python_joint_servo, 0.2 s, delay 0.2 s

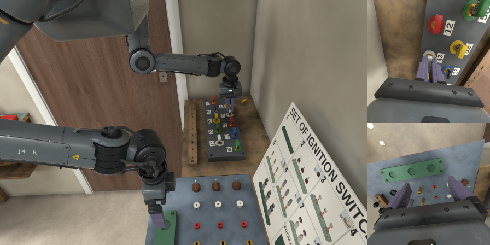R joints -58 16 -7 128 -6 -69 22, 90 -236 108, 0 0 -100, 0 100 0, 94. L joints -11 -2 13 92 -5 -80 82, 348 315 40, 0 0 -100, -100 1 0, 11. Torso joints 681. Base. Camera 211 -603 652, -8 80 -59, 99 2 -10
right.servo_j([-1.007, 0.272, -0.127, 2.230, -0.096, -1.199, 0.387])
right.gripper.move(0.094)
left.servo_j([-0.197, -0.030, 0.218, 1.602, -0.085, -1.398, 1.425])
left.gripper.move(0.011)
torso.move(0.681)
base.move(0.000, 0.000, 0.000)

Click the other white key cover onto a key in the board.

right.servo_j([-1.009, 0.271, -0.126, 2.233, -0.097, -1.200, 0.387])
left.servo_j([-0.200, -0.032, 0.218, 1.606, -0.082, -1.400, 1.422])
left.gripper.move(0.000)
torso.move(0.680)
